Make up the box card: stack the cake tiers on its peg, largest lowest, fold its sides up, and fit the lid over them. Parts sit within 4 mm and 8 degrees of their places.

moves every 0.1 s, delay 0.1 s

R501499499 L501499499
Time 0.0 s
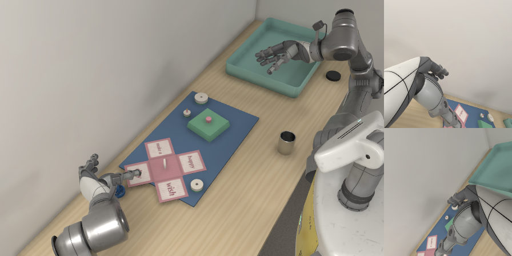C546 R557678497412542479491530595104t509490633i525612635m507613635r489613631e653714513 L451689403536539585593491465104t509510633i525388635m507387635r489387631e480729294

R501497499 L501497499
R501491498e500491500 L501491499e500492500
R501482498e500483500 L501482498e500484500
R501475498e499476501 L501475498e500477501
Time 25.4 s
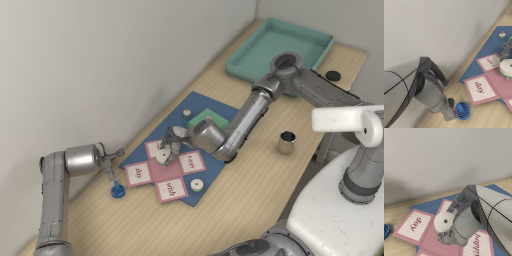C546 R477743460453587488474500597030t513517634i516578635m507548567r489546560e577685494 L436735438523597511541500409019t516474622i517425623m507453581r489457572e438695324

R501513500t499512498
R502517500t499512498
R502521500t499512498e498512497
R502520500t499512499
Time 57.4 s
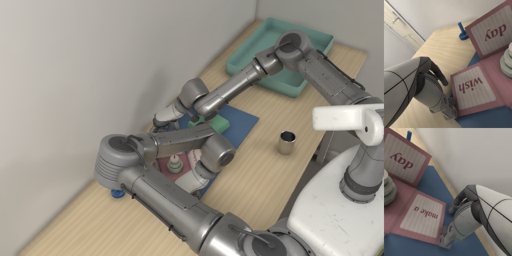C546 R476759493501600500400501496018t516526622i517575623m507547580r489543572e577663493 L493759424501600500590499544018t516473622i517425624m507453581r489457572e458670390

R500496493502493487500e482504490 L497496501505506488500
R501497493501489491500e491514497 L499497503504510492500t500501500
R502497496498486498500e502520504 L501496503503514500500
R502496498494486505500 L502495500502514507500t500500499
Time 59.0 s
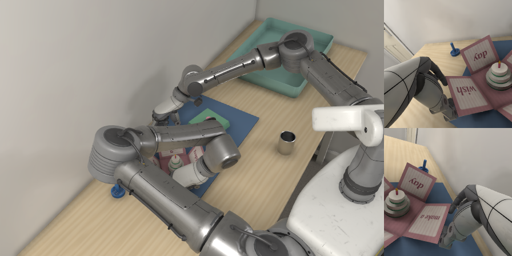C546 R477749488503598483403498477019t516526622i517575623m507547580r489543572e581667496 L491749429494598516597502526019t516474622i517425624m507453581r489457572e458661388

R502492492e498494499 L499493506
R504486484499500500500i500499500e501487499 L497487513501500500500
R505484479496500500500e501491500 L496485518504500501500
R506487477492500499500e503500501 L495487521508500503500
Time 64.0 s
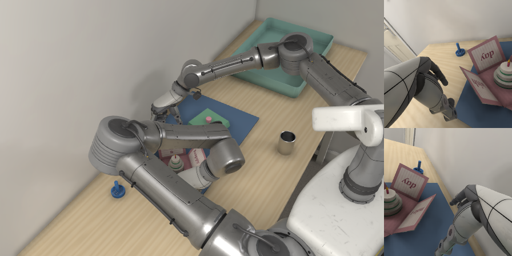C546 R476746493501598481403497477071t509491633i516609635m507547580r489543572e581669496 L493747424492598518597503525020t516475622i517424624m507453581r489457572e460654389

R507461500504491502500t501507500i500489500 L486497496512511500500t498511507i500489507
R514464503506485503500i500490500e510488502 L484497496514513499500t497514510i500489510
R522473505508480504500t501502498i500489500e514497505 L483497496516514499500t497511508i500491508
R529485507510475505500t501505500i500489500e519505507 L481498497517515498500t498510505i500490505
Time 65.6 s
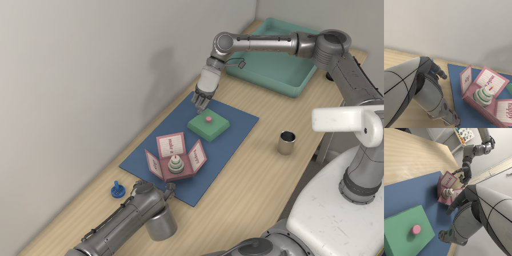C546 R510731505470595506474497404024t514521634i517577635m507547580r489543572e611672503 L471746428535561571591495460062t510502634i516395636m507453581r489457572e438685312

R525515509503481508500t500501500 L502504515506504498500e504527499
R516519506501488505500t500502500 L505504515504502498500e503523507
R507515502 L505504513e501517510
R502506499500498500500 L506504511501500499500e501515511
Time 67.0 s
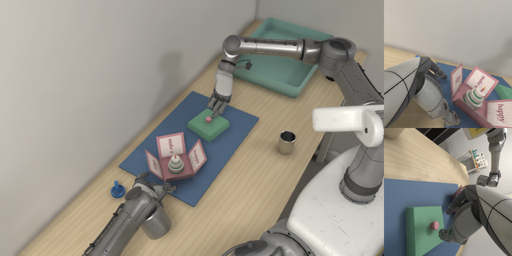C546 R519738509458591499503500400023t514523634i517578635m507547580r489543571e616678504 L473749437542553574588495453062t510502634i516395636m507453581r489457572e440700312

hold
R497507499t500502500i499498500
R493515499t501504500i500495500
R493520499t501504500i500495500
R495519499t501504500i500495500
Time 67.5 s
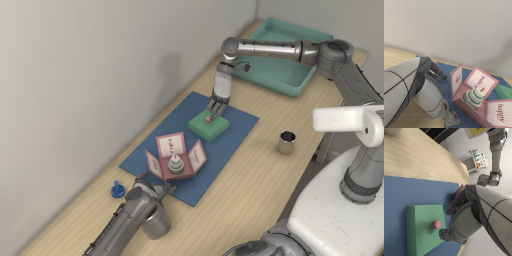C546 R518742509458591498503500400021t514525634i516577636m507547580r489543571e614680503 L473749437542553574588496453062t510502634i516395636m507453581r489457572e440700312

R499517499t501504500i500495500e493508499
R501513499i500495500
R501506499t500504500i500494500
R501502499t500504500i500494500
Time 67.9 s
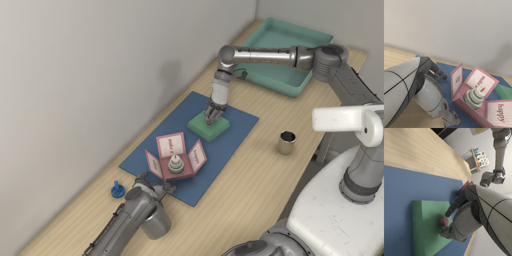C546 R516749509458591498503499400013t515530634i517570636m507547580r489543571e612684503 L473749438542553574588495453062t510502634i516395636m507453581r489457572e440700312

Ri500494500
Rt500499500
Rt501510497i502489496m500500499r500500499
R500500500t502521493i504479491m500500497r500500497
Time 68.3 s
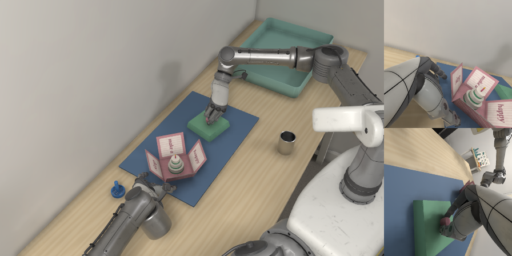C546 R516749509458591498503500400009t515531634i516566636m507547580r489543571e612684503 L473749437542553574588496453062t510502634i516395636m507453581r489457572e440700312

Rt502526491i504477490m500500496
R501497499t501517495i502485495r500500497
R501487499t501514496i502488496m500500497r500500497
R501474499t501513497i502489497m500500497r500500497
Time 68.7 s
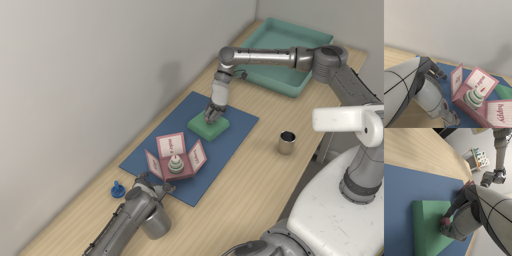C546 R516750509458591499503500400007t516532634i517564635m507547576r489543568e612684503 L473749438542553574588495453062t510502634i516395636m507453581r489457572e440700312

R500462499500501500500t501513496i502489496m500500497r500500497
R500455499t501513497m500500497r500501497e500478501
R499452497499502500500t501512497i502488496m500500497r500501497e500474499
R497453492497504500500t501512497m500500497r500501497
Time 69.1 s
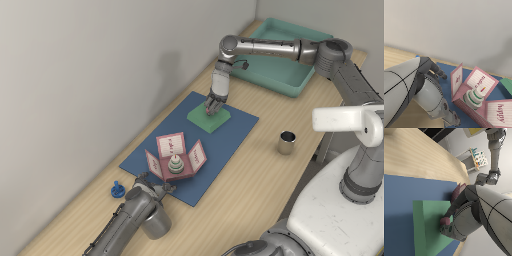C546 R516736509458591499501500400008t516532634i517565635m507547573r489544565e613677504 L473749438542553574588495453062t510502634i516395636m507453581r489457572e440700312

R490461479493510501500t501512496m500500497r500501497
R481471465490517502500t501512496m500500497
R475485454488522503500t502515496i502485495m500501498r500501499e510498500
R473497449486524504500t502518495i503482494m500501498r500501499e509499500
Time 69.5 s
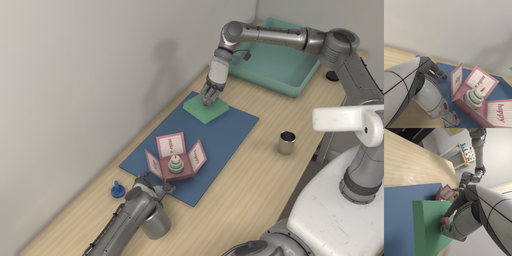C546 R512720501457590498487492401008t516532634i517565635m507547569r489545561e616670504 L473749438542553574588495453062t510502634i516395636m507453581r489457572e440700312

R472506447486524506500t502521493i503480492e507501500
R474511449488522507500t502523492i503477491e503501500
R482515462491515505500t503526491i504475489
R490516477494508504500t503527490i505474489
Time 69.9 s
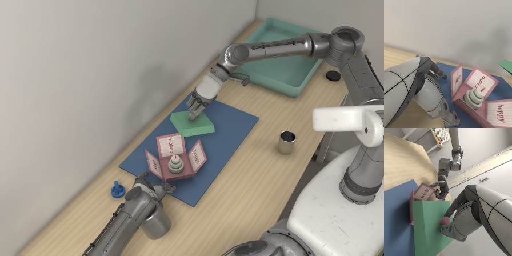C546 R500721480451587497457473414007t516533634i517565635m507548567r489546560e619669503 L473749437542553574588495453062t510502634i516395636m507453581r489457572e440700312

R496512490t503527490
Rt503524491i505477490r500501500
R501500499500501501500t502515496i503485495
Rt501511497i499488496
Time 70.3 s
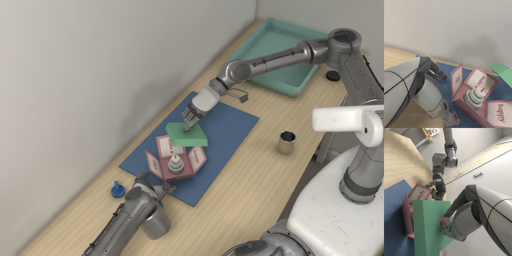C546 R497726474448585496452467419007t516533634i519565636m507548567r489546560e618671504 L473749438542553574588495453062t510502634i516395636m507453581r489457572e440700312

Rt502511497i494488495
R501500500i499488496 L501499500i500501500
R501504500498505501500i501489496 L502499502t500497500i500504500
R501507500496510503500 L503498504t501493500i500508500e501507504
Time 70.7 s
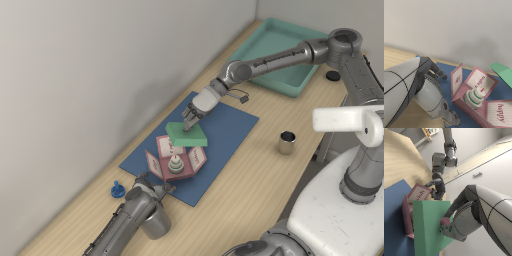C546 R497726474448585497451467419008t516532634i517565635m507548567r489547560e619671504 L473749438542553574588495453062t510502634i516395636m507453581r489457572e440700312

R501508499495512504500t503514496i502487496 L504498505t502490499i500510499e502511504
R501508499495512504500 L505499505t502491497i500510495e502511505
R500508499495512504500t503512497i502488497 L504499505t502491494i500510492e502510505
R500507498496511504500t503513496i502487495 L504498505t502491491i500510490e503511505
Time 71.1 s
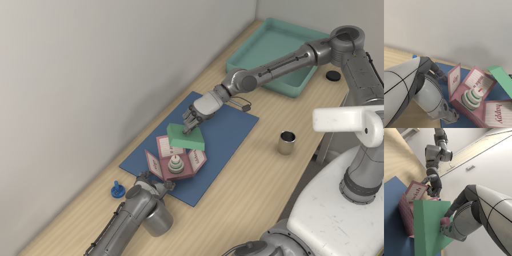C546 R497729475444583499441460430008t516533634i517565635m507548567r489547560e620667503 L474749440542553574588495453046t512492633i516407634m507453581r489457572e441703313

R499504495498507503500 L504497505500500501500t502491491i500510493e502510504
R497500492t503516495i503484494 L504496505501500501500t502490494i501510496e502509505
R494496489t503515496i502486496 L504496505t502491497i501510498e502509504
R492494487501500499500t503513497i502489497 L504496504501500501500t501493499i501506499e503510503
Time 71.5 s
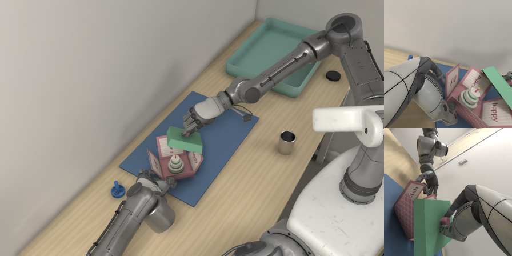C546 R496731473441580502436455438008t516532634i517565635m507548567r489547560e615657502 L476748442542553574588496453028t514481623i516420624m507453581r489457572e442707315

R492493486502500498500t503512497 L504496503i501504500e503510503
R492494486503500497500 L504497503501501501500t500497500e503510503
R492495485504500497500i501488496 L503498503t499507502i500502500e502506504
R492495485504500498500 L503497504t499502499i500503499m500500498r500500498e501504505
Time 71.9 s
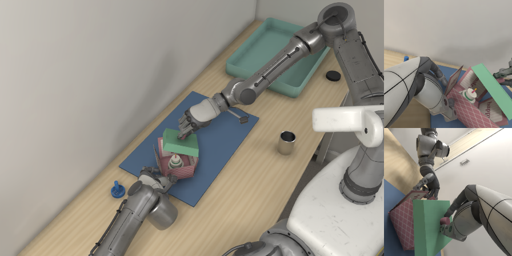C546 R492729468443582504435457437008t516533634i518565636m507548567r489547560e606646498 L477747444542553574588498452019t516474622i518426624m507453581r489457572e443711316

R492495485504500498500 L503497504500500501500t500501499m500500497r500500497
R492496485504500497500 L504498504m500500497r500500497
R492496486505500497500 L504499504501500501500m500500497r500500498
R494497488505500497500 L504499503
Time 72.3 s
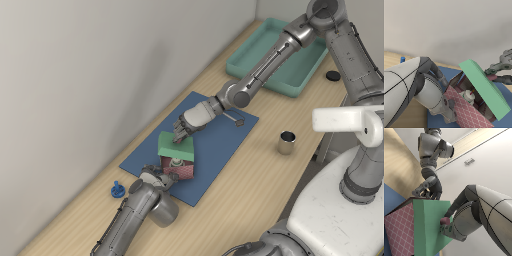C546 R489728463445583509434463435008t516533634i517565635m507548567r489547560e594634492 L478747446541553574588499452020t515477622i518429623m507453578r489456569e443712317

R497500492504500497500 Li501504500
R499502496 Lr500499499
R500504498502500499500
R500506498504500498500 Lt500499500i500502500
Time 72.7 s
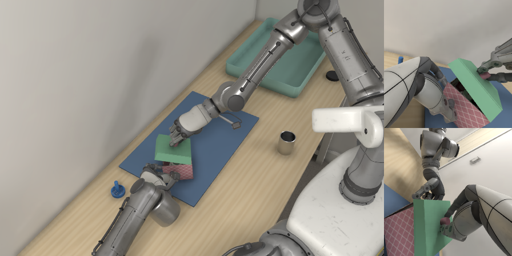C546 R487728459448585513432469433008t516533634i517565635m507548567r489547560e586628485 L478746446541553574588499452018t515476622i518431623m507453576r489456568e444713318

R500505497506500497500 L501499500i500502500
R499504496506500496500
R500502497504500497500 Li499498500
R501500499502500499500 Lt500499500i500501500m500500501r500501501
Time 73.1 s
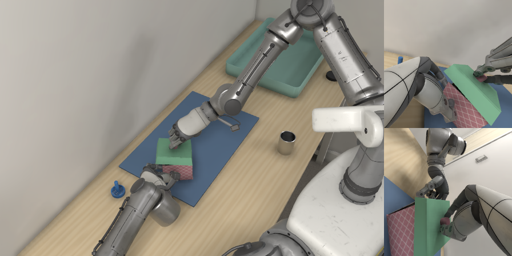C546 R486730459452585519432476431008t516533634i517565635m507548567r489547560e580623480 L479746446541553574588499452017t515476622i519433623m507453576r489455567e444713318

Li499495500
Li500502500
Lm500500501r500500501
hold
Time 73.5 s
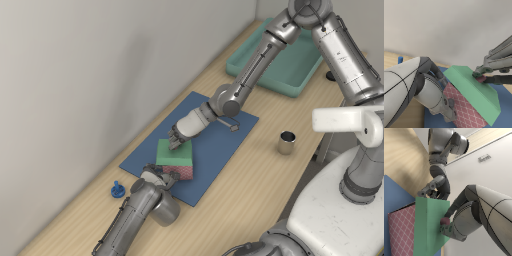C546 R486731459453586520431478431008t516533634i517565635m507548567r489547560e578622478 L479746447541553574588499452017t515475622i518431623m507453577r489456568e444713318

hold
L502499501
hold
Lm500500501
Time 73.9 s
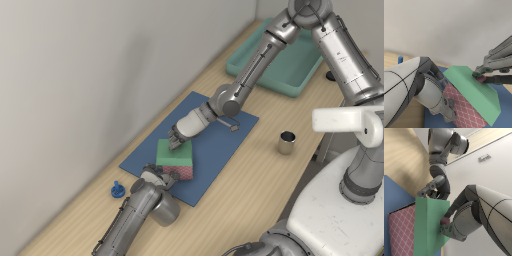C546 R486731459453586520431478431008t516533634i517565635m507548567r489547560e578622478 L479746447541553574588499452016t515475622i518433624m507453577r489456569e444713318

hold
Lr500500501
hold
R502498500500499500500
R503497500 Lm500499501
R504497499501498500500
R504498499502497499500
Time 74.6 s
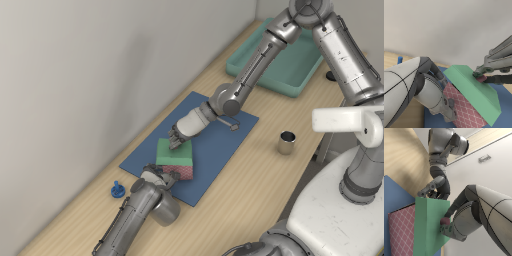C546 R487730459453586520432479430008t516533634i517565635m507548567r489547560e579622478 L479746447541553574588499452016t515475622i518433624m507453578r489456570e444713319

R504499499502496498500
R503499499502497498500 Li499494500
hold
R501499500
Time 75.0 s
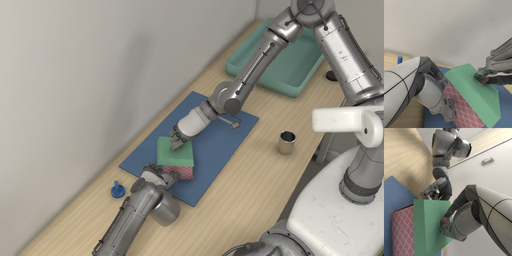C546 R488730459454586520435482426008t516533634i517565635m507548567r489547560e580621478 L479746447541553574588499452017t515475622i518433624m507453579r489456570e444713319

Lt500499500i500499500
Lt500498500i500501499m500500499r500500499
Lm500500498
R502499499 Lr500500498
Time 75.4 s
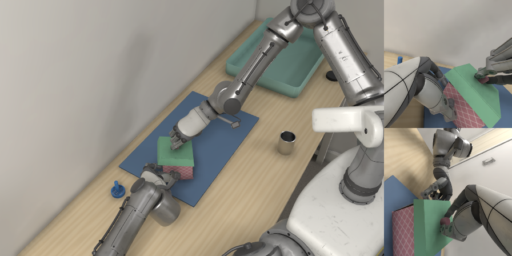C546 R488730459454586520435482426008t516533634i517565635m507548567r489547560e580621478 L479746447541553574588499452019t516475622i518428623m507453579r489456570e444713319

R502499498501500499500 Lm500500498
R502499497502500497500
R502500497503500496500
R501500497503500497500
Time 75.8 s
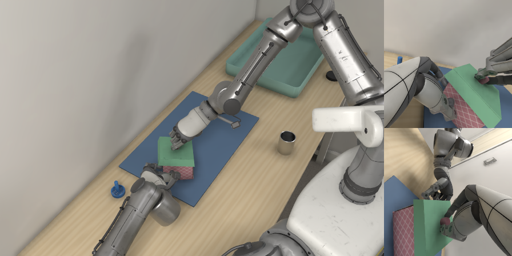C546 R488730458455587521435485426008t516533634i517565635m507548567r489547560e578620476 L479746447541553574588499452017t516474622i518428623m507453576r489456568e444713319

R500501498503500497500
R500501498504500497500
R501501499504500497500
R501500499503500498500
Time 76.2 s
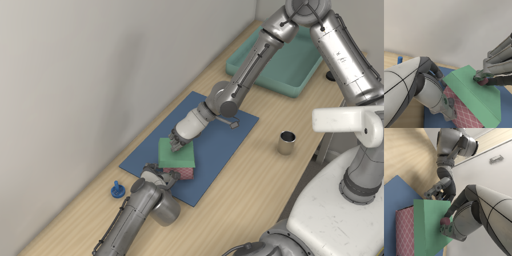C546 R488731457460588525434491425008t516533634i517565635m507548567r489547560e574616470 L479746447541553574588499452017t516474622i518428623m507453576r489456568e444713319

hold
hold
hold
hold
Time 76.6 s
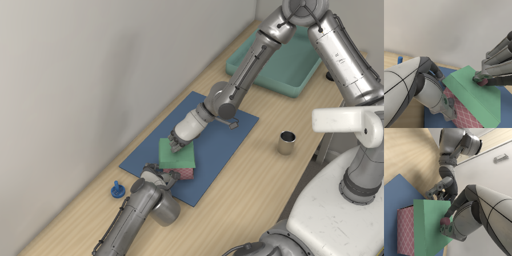C546 R488731457461588528434494425008t516533634i517565635m507548567r489547560e571615468 L479746447541553574588499452017t516474622i518428623m507453576r489456568e444713319

R501500499500500499500 L499499497
L497499494t500502500i500497501m500500501
R500501499502500498500 L493499490t499506501i499492502m500500503r500500502
R501502499503500498500 L489499486t499508501i499489501m500500504r500500503e500494482
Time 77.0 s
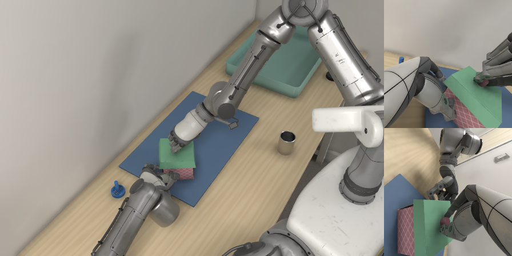C546 R488731457462588528434495425008t516533634i517565635m507548567r489547560e571615467 L478746446541553574588499452017t516474622i518428623m507453576r489456568e444713317

R501503499503500498500 L484497480t499507501i499491501r500500503e502494475
R502504499502500498500 L482495478e502493470
R502504500 L483493478e503492472
R502504501 L484491481e501486476
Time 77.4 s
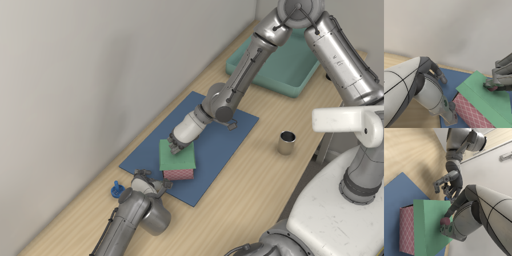C546 R488733457465588531434500425008t516533634i517565635m507548567r489547560e567613463 L471746438541553574588499452031t514482623i517417625m507453580r489456571e444710307

R501503501 L488490485e499483483
R501502500 L492491490e498485489
L497495495e499493495
Rt503515495i502486495 L499497498e500498499
